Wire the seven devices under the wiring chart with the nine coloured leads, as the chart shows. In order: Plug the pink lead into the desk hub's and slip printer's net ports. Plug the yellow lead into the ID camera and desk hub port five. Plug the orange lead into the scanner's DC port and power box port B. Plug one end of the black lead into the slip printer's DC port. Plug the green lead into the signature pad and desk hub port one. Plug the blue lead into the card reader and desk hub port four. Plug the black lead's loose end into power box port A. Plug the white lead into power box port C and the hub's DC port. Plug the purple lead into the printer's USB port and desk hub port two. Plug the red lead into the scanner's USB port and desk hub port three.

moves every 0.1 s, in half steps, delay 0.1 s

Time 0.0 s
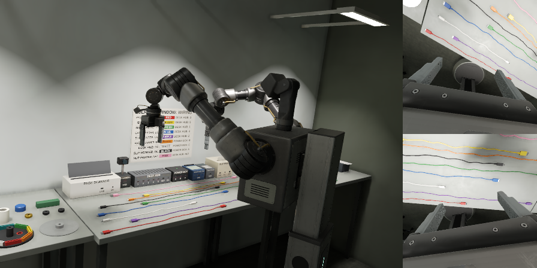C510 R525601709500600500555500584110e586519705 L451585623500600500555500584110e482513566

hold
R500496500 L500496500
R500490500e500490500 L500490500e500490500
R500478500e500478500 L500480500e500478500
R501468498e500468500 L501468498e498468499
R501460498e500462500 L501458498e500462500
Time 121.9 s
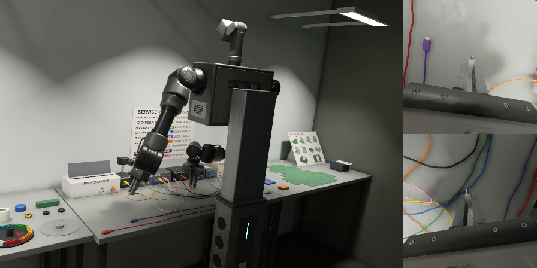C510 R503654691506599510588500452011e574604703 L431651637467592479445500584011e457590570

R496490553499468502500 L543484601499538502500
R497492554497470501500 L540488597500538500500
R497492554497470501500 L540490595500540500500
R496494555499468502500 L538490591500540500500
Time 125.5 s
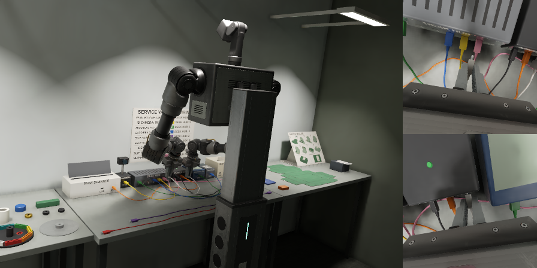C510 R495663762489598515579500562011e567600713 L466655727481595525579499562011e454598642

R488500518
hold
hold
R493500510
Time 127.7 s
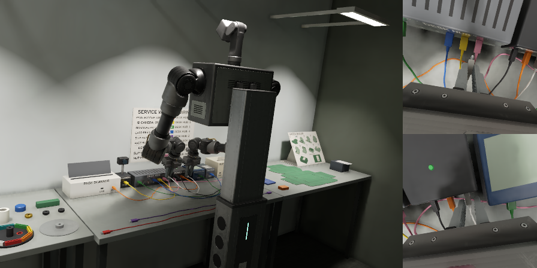C510 R496660762488598516579500562019e568601712 L466655727481595525579499562011e454598642

R598472477512526508500 L503496499
R608478476513532506500 L503494499
R612486477513536506500 L503494502498500499500
R613492480511538505500 L503496502495500497500
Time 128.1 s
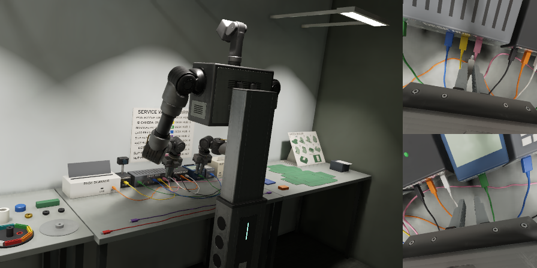C510 R514654758486596525588500548019e589604706 L466655727481595525579499562011e454598642

R613494480511540505500 L505496503495500497500
R612496481511540502500 L508498503495500497500
R612498481509538501500 L508498506495500497500
R610500483507538500500 L507500507495500497500
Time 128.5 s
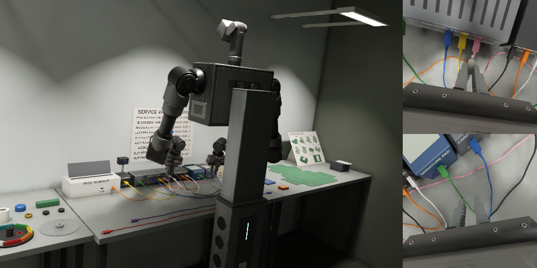C510 R536652754492593536597500523019e615598714 L467654727483596522579499562011e458599643

R610502480504540501500 L507500507495500497500
R612502481504540501500 L509500508495500497500
R610504480503540499500 L510502509495500497500
R610504483501540498500 L511504512497500498500
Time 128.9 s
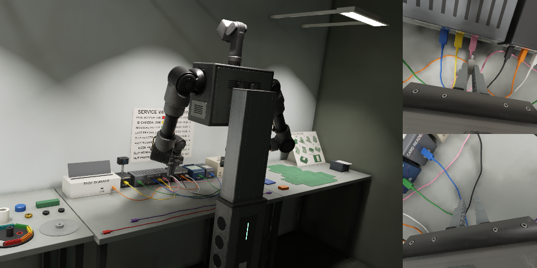C510 R558653750501591541600500496019e632585731 L469654729486597519579500562011e462599646

R607506481501540498500 L509506511
R607506481500540500500 L509506511
R603508483498540499500 L509508511503500499500
R600510481497538501500 L509508511504500501500
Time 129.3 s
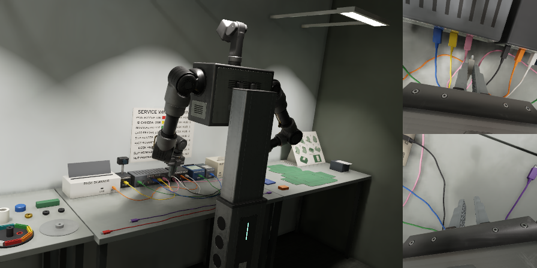C510 R580654747513591540595500469019e642575734 L471655731487598517579500562011e463598649

R588510484497534501500 L508508510503500502500
R577508489497530501500 L506506509503500502500
R570510492499530502500 L503508507503500502500
R571512495499530502500 L502508508503500502500
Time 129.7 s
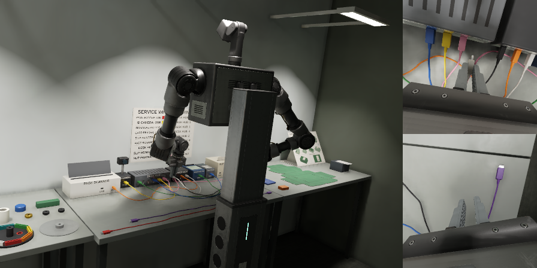C510 R598655743521592533584500446019e653577709 L472657733486597519579499562011e461597651

R572512493499528502500 L502508508503500502500
R575512493497530501500 L502508508505500503500
R573514492496532502500 L502512508505500503500
R562518494498528503500 L499514512505500503500
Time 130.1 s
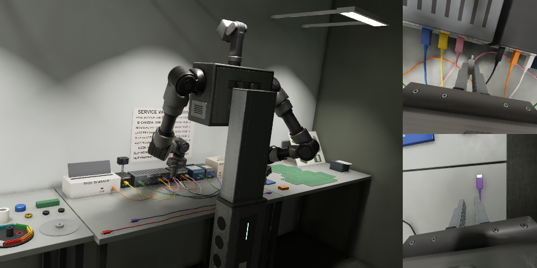C510 R612657741525593526572500430019e645584672 L473658735484596522579499562011e458596652

R544520491499518502500 L498514511505500503500
R525514495500510500500 L496514509
R510508500 L498512511
L499510509502500501500
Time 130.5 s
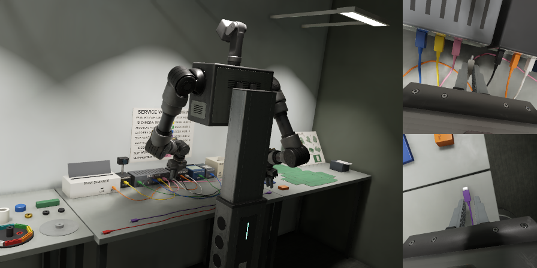C510 R622660740527594521561500420019e628590656 L472661737482595525579499562011e456595654

L498506506
L497504501
hold
L500500500
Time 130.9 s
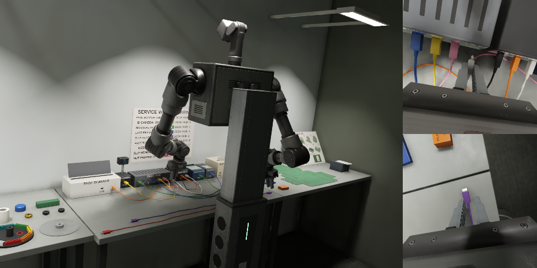C510 R622661740528594521560500420019e628590657 L472663738481595525579499562011e455594656

hold
hold
L496500507
L489500512
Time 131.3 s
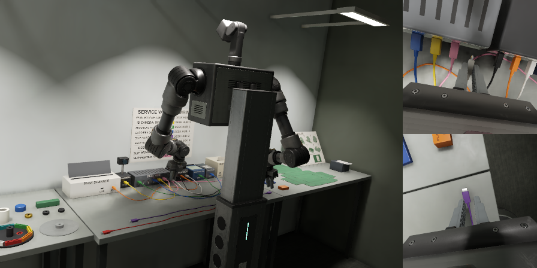C510 R622661740528594521560500420019e628590657 L472663738481595525579499562011e455594656

L488500514
L491500510
L493500510
L491500510
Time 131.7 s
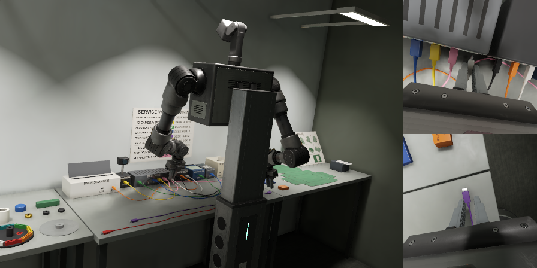C510 R622661740528594521560500420019e628590657 L470663741481595525579499562011e455593658

L489500512
L490498515
L489500517500500500500
L488500518
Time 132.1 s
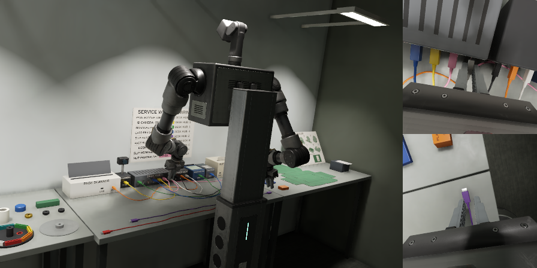C510 R622661740528594521560500420019e628590657 L469663742481595525579500562011e455592659

hold
L491500513
hold
hold
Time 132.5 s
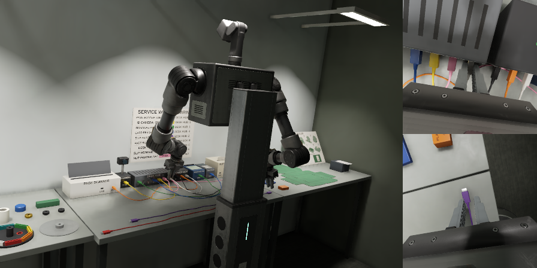C510 R622661740528594521560500420019e628590657 L468663743481595524579500562011e456591660

L492500512
L490500515
hold
hold
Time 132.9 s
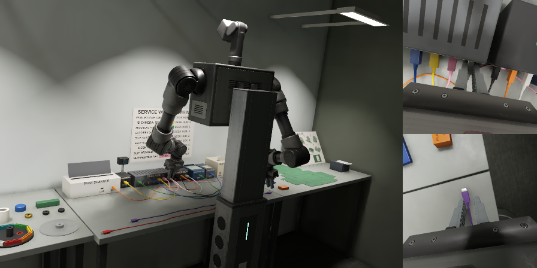C510 R622661740527594521560500420019e628590657 L468663743481595524579500562011e456591661

hold
L496500507
L503500499e491500496
L504500498
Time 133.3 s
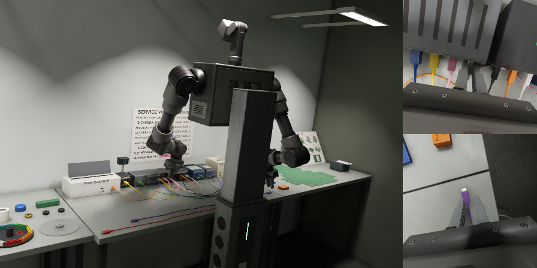C510 R622661740527594521560500420019e628590657 L468663743481595524579500562011e456591661

hold
hold
L503500499500500500510
L502500501500500500508
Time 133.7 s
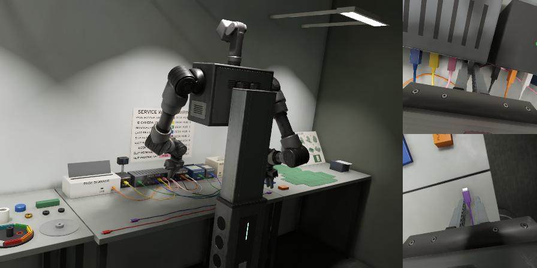C510 R622661740528594521560500420019e628590657 L468663743481595525579500562011e454591660

hold
hold
hold
hold
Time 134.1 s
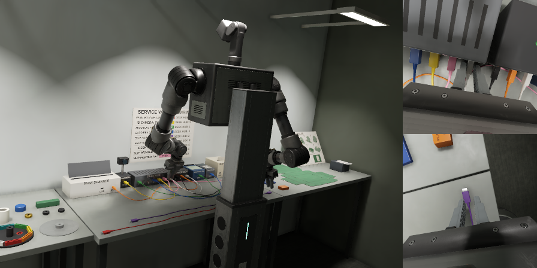C510 R622661740528594521560500420019e628590657 L468663743481595525578500562019e454591660

hold
hold
hold
L499484487
L500470471502500501500
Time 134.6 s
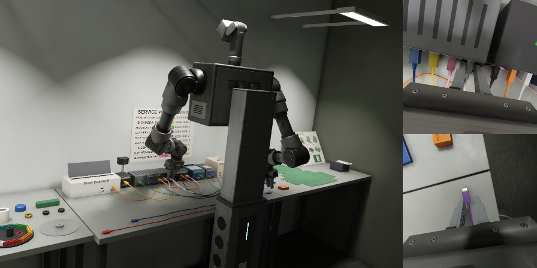C510 R622661740528594521560500420019e628590657 L468663743481595525579500562019e454591660

L495464443505494503500
L490466418506486506510
L485472398507476507500
L482478391509470508500
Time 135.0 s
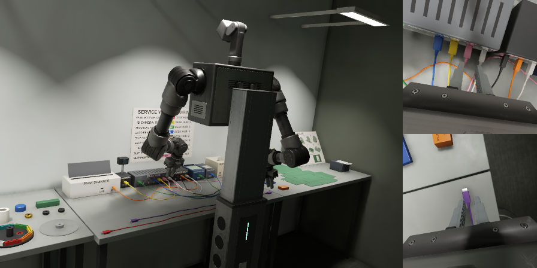C510 R622661740528594521560500420019e628590657 L467656731477594527575499567029e452596649

L480486387506466509500
L479490384504464508500
L476494385504464508500
L476496382504464508500
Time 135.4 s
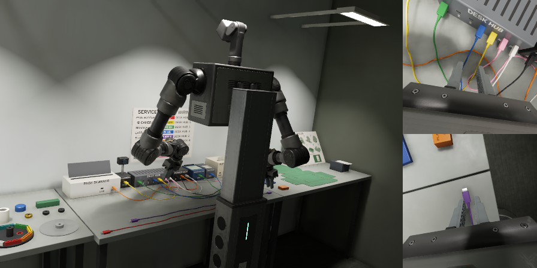C510 R622661740528594521560500420019e628590657 L463653709466591525557499582029e444597631

L475498384503464507500
L476500382501464506500
L476502382499462504500e472484435
L476502382501462503500e478484432
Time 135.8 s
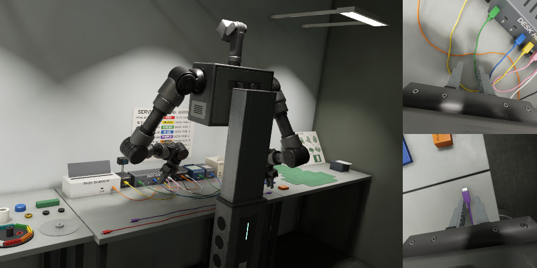C510 R622661740528594521560500420019e628590657 L459652685457589517536499593029e433593619

L476504382499462502500e479482428
L475504384500462500500
L475506387498462499500
L475506387499462497500
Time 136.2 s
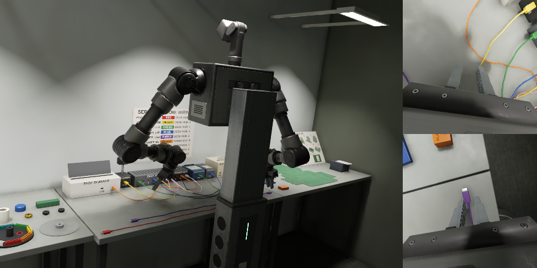C510 R622661740528594521560500420019e628590657 L454653662454589505510499600029e428589605

L476508385498460496500
L475508387501460496500
L477510388501462496500
L476510392502462494500
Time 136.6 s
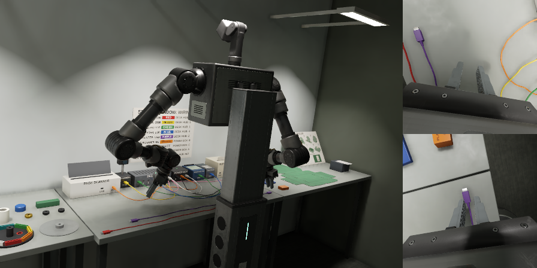C510 R622661740528594521560500420019e628590657 L449654639457590493482499598029e424582589

L477512395501462491500
L479512399501462491500
L483514411503466492500
L484514427504470493500
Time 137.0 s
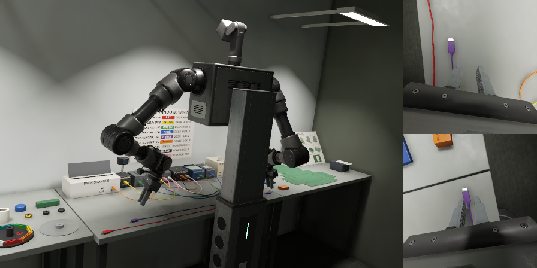C510 R622661740528594521560500420019e628590657 L444657618466592483456500590029e425573571

L486514442505474496500
R502500501 L488518451502478497500
L488516461501484498500
L492510473
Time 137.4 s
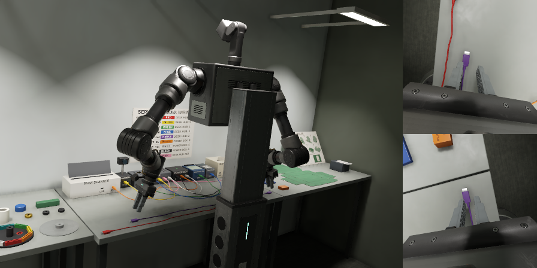C510 R622661740528594521560500420019e628590657 L442660606473594480441500581029e445571552

hold
hold
hold
hold
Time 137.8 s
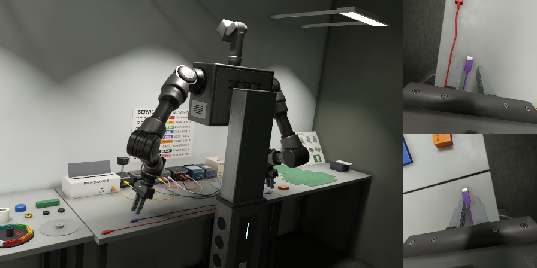C510 R622661740528594521560500420019e627590657 L441661604473594479440500580029e454571548

hold
L504498501
hold
hold
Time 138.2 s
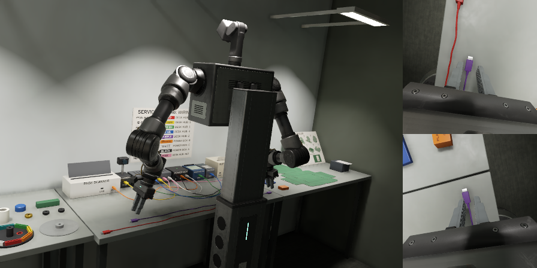C510 R622661740528594521560500420019e628590657 L442661604472594479440500580029e453571549

hold
hold
hold
R499512509498498503507 L503514502502498497497
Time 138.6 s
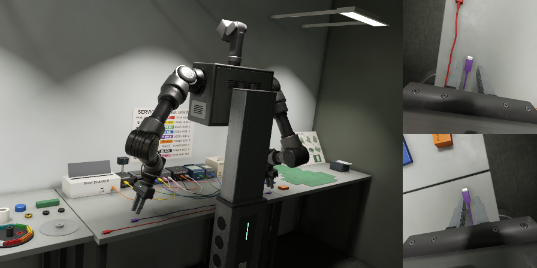C510 R622661740528594521560500420019e628590657 L441661604473594479440500580029e453571549

R497526515496498507500 L505528503504496493500e629534495
R495538514 L508538498e608532505
R499542509 L501540498503498499500e542520514
R501534506 L499534502e505514513
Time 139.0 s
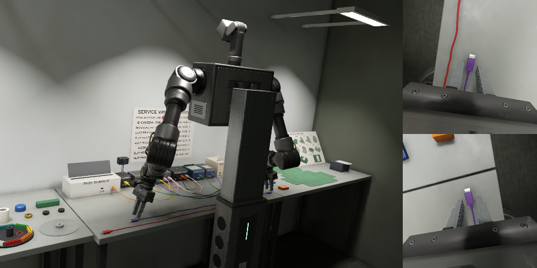C510 R622666742524595519561500421026e618595657 L442666604476595481438500579026e471576549

R499524502 L498524499e502510508
L500512500e502504504
Le499502502
R500500500
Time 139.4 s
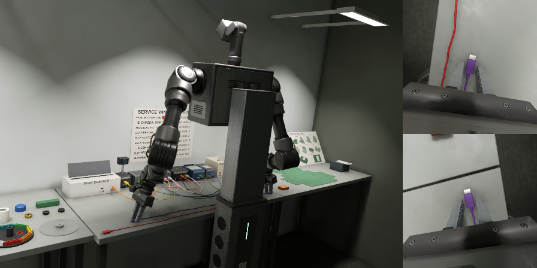C510 R621670743525595519561500421026e617595659 L442671604476595481438500579026e472578551

L500500500
hold
R500500500500500500474 L500500500500500500474
hold
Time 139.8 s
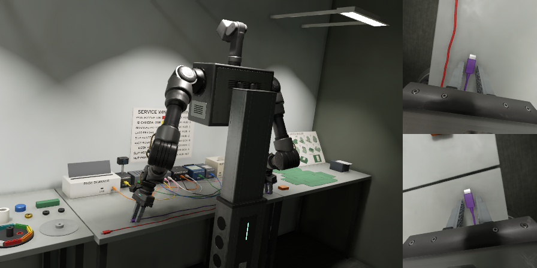C510 R621670743525595519561500421026e618595659 L442671604476595481438500579026e472578551

hold
L500500500
hold
hold
hold
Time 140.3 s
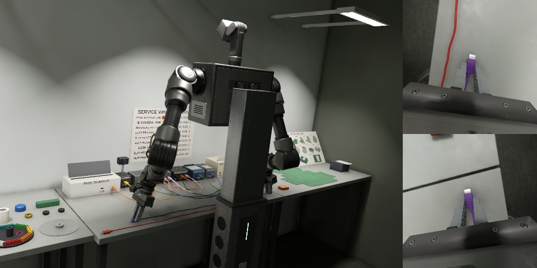C510 R621671743525595519561500421016e617595659 L442671604476595481438500579016e472578551

hold
hold
hold
L497500501
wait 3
R494482501 L503482507
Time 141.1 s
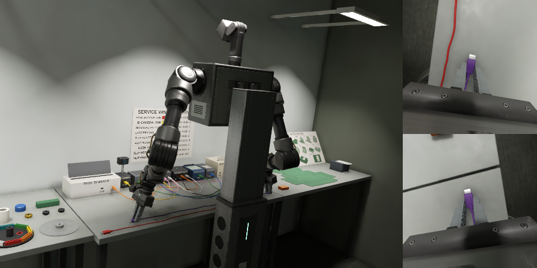C510 R621671743525595519561500421016e617595659 L442671604476595481438500579016e472578551

R487462505 L504464519499500502500
R469444518502500497500 L505450547498500503500
R447438532504498493500 L505446568495500504500
R429444541506498492500 L502448586492500504500e359512581
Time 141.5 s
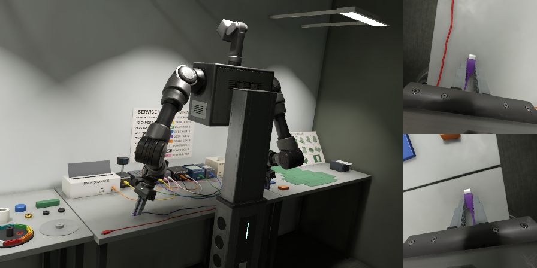C510 R617662745526594521561501421016e622594660 L443663610474595481438499579016e461577552

R422456548504494493500 L502454598492502504500e416530588
R429468548503484495500 L504462609494510506500e458544590
R435476546502472497500 L504472609497520505500e476544590
R438482538502464497500 L499480601498530503500
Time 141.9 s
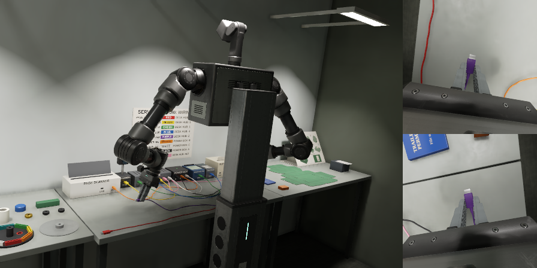C510 R604655753529592525565500424016e645586692 L443655627470593478440500580016e439581569

R442486536501462498500 L498486593499536502500
R449490536501462498500 L497490587499538502500
R455494535502462501500 L497492583501538503500
R458496534502462501500 L500494579502538501500
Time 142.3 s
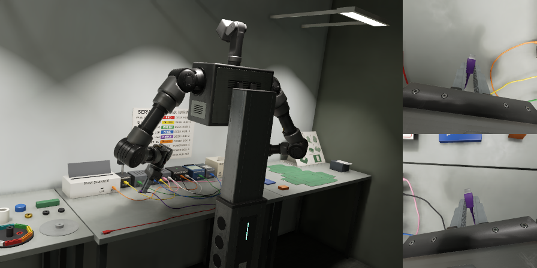C510 R592651761523591534584499446016e642588701 L442652649462591485464500593016e435588584

R458498530499462502500 L498494574501540498500
R457496531500462500500 L496496570501540498500
R458498530500462500500 L495500569501538498500
R460500531500462500500 L497500568501538498500
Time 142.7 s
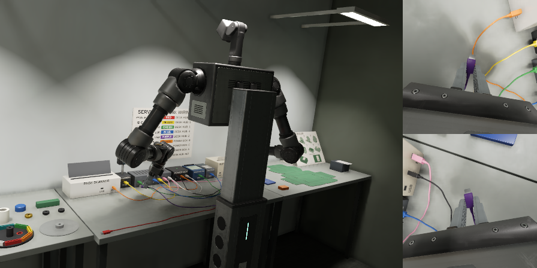C510 R583651768512592538595500470016e634594695 L442651663460592496491500600016e435591593

R461502529499462502500 L498500567501538498500
R464502529499464502500 L498502564501538498500
R465502527497464501500 L496502563499540497500
R464504529497462501500 L495504562499540497500
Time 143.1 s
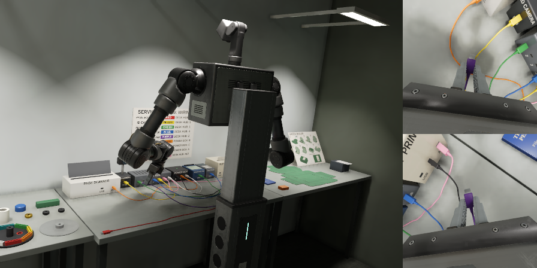C510 R576651774502592539600500496016e618601687 L441651677462592507517500598016e436593600

R465506527497462501500 L497506561499538497500
R465508527497464501500 L496506563499538497500
R467508528497464498500 L497508561501538496500
R467510528497464498500 L497510558499538497500
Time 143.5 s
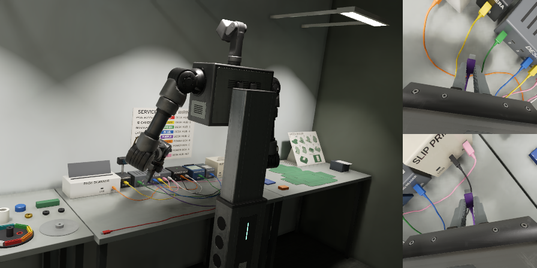C510 R568653779492593536598500522016e600605687 L441653689467593516543500590016e443597604

R465510527496462499500 L495512557498538496500
R463514526496462499500 L492514558498540496500
R464516529495464497500 L494518556498538496500
R468522529495466497500 L494520556497536498500
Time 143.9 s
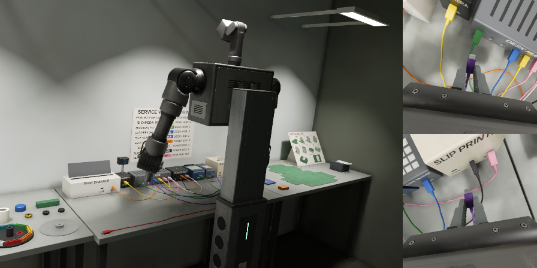C510 R561655785484594530588500547016e589605694 L440656701475594522566500575016e453601611

R469526528495470497500 L494524552497530498500
R474530524497480498500 L494530542498520496500
R482530517 L493530529
R492520509 L494520515
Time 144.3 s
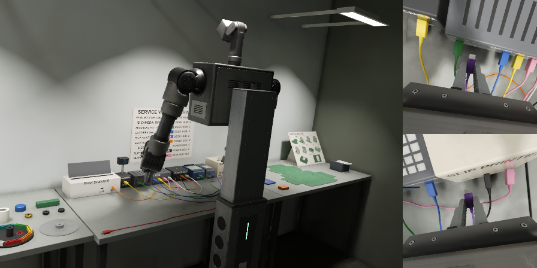C510 R555661790481595524579500562016e588604705 L438661711482595524579499562016e455602621

hold
hold
hold
hold
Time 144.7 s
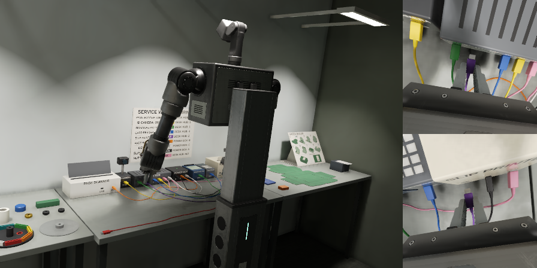C510 R555663791481595525579500562016e590604707 L438663712482595525579499562016e454602623

hold
R493500507 L495500504499500502500
R489500512 L491500510
R488498514 L489500512
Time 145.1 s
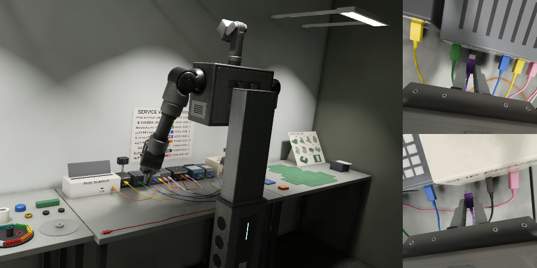C510 R554663792481595525579500562016e590604707 L437663713481595524579500562016e454602623

R491498510499500502500 L492500512
R492498509 L493500510
R492500509 L492498512
R489500512 L489500512
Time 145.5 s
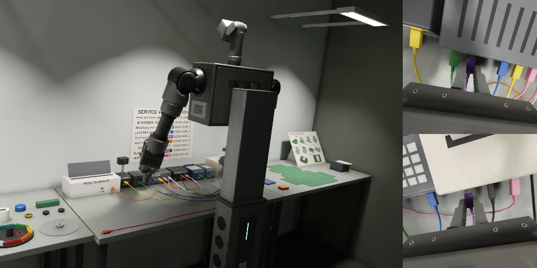C510 R552663794480595524579501562016e588603710 L436663715481595524579500562016e453601626

R488500518 L486500517
R484500520 L484500520
R483500522 L483500522
L484500520
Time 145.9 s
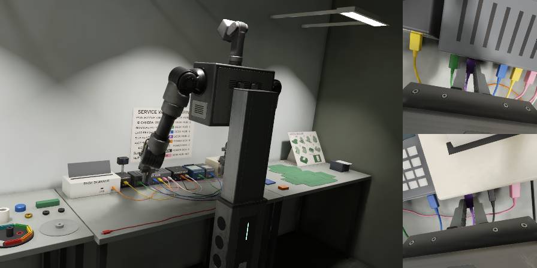C510 R552663795481595523579501562016e588603713 L435663716482595523579500562016e453601628

hold
hold
R496500507 L496500507
R501500498 L501500498
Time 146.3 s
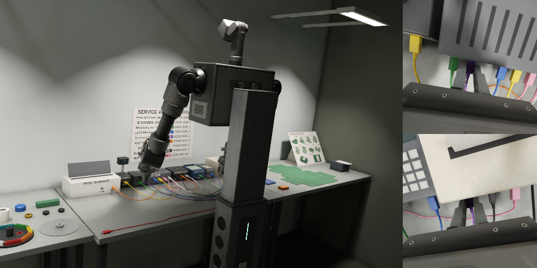C510 R551663795481596523579501562016e587602714 L434663716482596523579500562016e453601629

R502500497 L502500497
hold
hold
R500500500500500500510 L500498500500500500510
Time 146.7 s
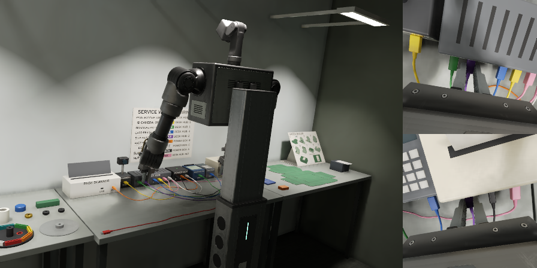C510 R551663795480595524579501562016e588603712 L434663716481595524579500562016e453601627

R499500502500500500508 L500498500500500500508
hold
L500500500
hold
